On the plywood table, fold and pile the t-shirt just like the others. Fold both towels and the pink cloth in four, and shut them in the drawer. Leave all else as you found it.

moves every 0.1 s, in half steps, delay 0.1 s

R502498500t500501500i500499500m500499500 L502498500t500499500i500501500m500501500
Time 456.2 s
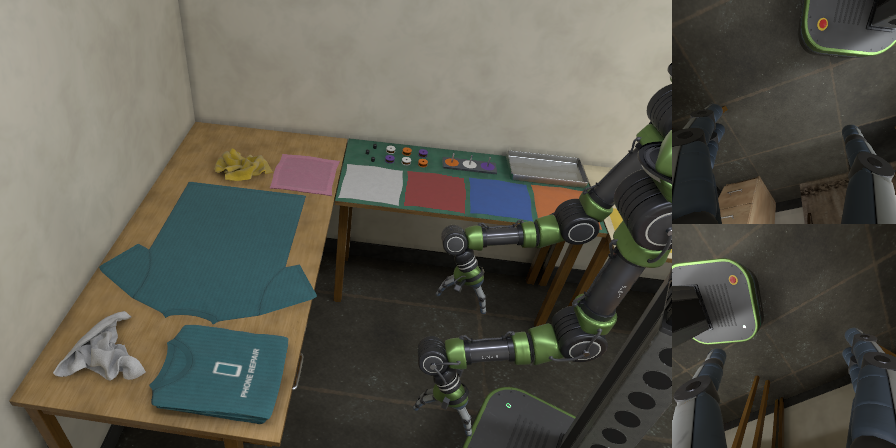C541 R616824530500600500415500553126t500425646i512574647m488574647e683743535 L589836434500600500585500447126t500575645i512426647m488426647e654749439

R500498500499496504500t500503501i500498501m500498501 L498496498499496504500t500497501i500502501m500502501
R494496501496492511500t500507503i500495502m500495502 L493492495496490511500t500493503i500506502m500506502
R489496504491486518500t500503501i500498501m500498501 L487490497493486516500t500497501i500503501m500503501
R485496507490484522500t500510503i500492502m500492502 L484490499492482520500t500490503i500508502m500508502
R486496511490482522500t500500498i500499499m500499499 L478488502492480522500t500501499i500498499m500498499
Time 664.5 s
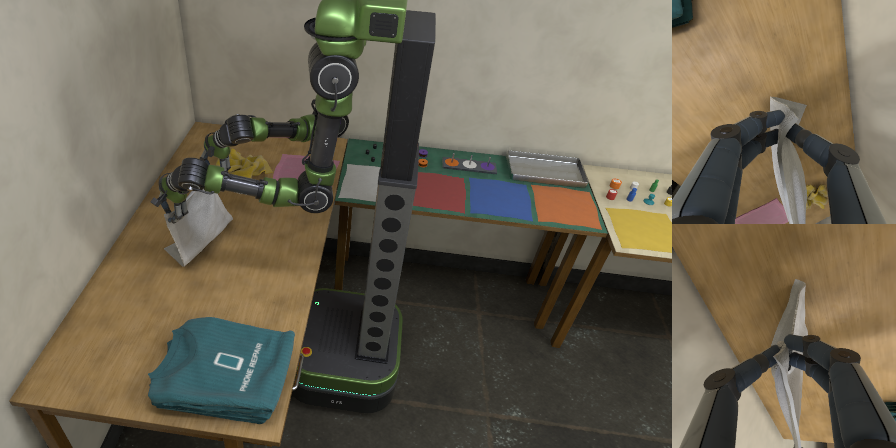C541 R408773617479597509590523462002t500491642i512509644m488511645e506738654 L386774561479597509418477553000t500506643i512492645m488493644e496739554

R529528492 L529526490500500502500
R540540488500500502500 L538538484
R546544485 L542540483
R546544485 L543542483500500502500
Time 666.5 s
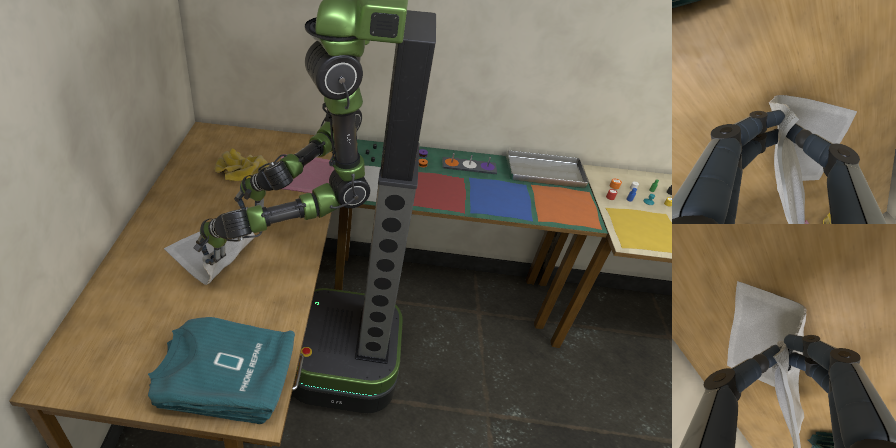C541 R437806605475596510589527462002t500491642i512509644m488511645e518740660 L414807548475596511419473553000t500506643i512492645m488493644e522738560

R540544488502500502500 L536540487501500504500
R538542488 L536540487
R538542488500500502500 L536538485
R538542488500500502500 L536538487500500502500
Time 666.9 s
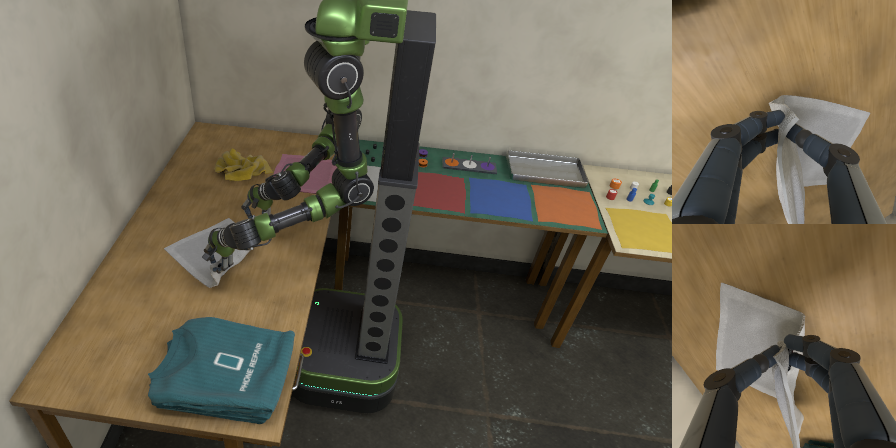C541 R443813602474596511588529463002t500491642i512509644m488511645e518739659 L420814546474596511420472553000t500506643i512492645m488493644e524738563

R538542488 L536538487500500502500
R538540488500500502500 L536536487
R538538488 L536534487500500502500
R539536490500500502500 L536534485500500502500
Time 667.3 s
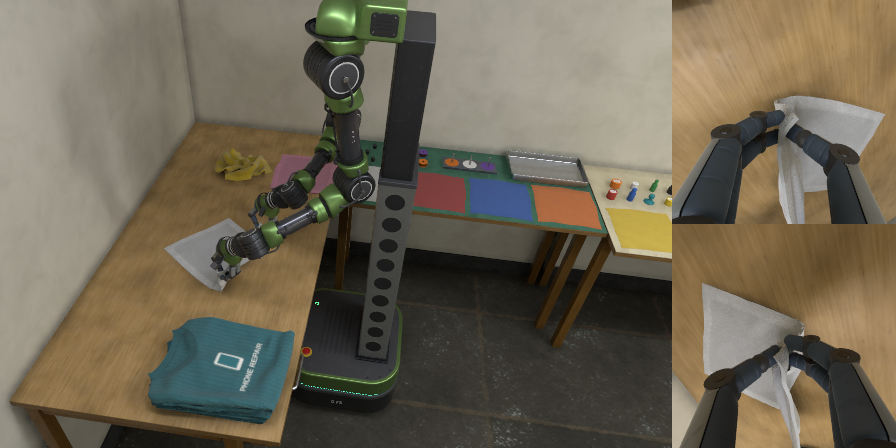C541 R449819600472595511588530463002t500491642i512509644m488511645e517739658 L425820544473596512420471553000t500506643i512492645m488493644e524737565

R539536490 L536532487501500504500
R538534488502500502500 L534532487
R536532489 L534530487
R536530489502502502500 L534528485500500502500
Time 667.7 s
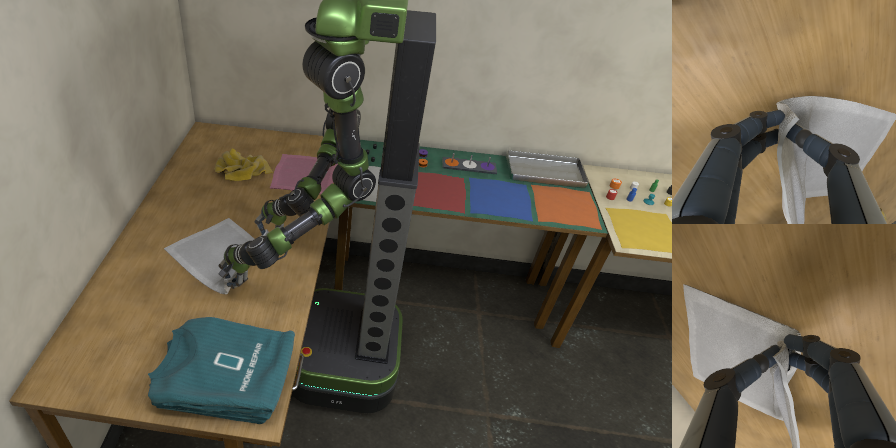C541 R453824598472595512588531463002t500491642i512509644m488511645e517739656 L430825542471595512421469552000t500506643i512492645m488493644e524737567

R537530490501502504500 L536526487
R538530488 L534526487501500504500
R538528488 L534524487
R536526489502500502500 L534524485
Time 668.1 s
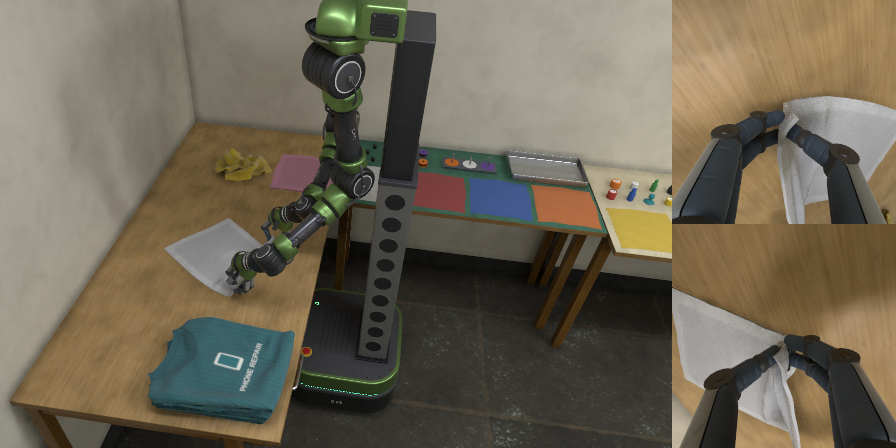C541 R460830595470595512587533463002t500491642i512508644m488511645e517739652 L436830539470595513421468552000t500506643i512493645m488493644e523737569

R537524490502500502500 L534522487500500502500
R534524489 L534522487500500502500
R533522491500500502500 L530518488
R525516495 L523512491500500502500
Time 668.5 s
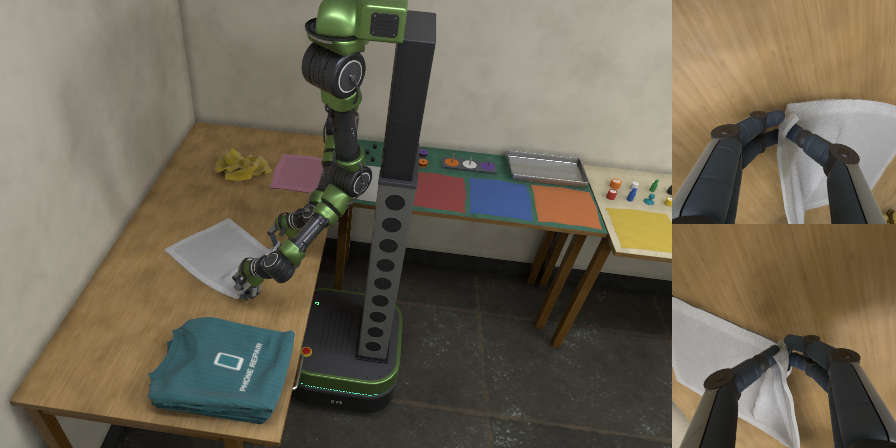C541 R465833593469594513587534463002t500490642i512508644m488511645e516738648 L441834537469594513421467552000t500506643i512493645m488493644e521737571

hold
hold
hold
hold
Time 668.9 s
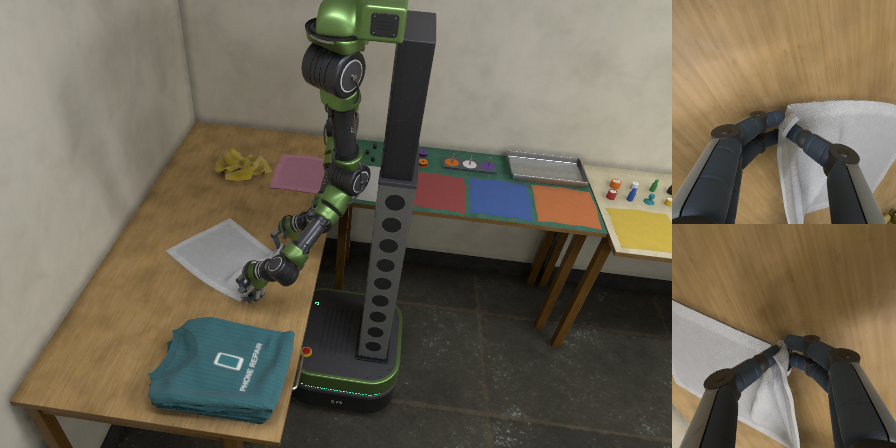C541 R466834593468594513587534463002t500490642i512508644m488511645e517738647 L443835537468594513421466552000t500506643i512493645m488493644e521737572

R500502502499500494500
R500504502496500491500
R500506502493500483500
R500506500492500479500
R500506500492500479500
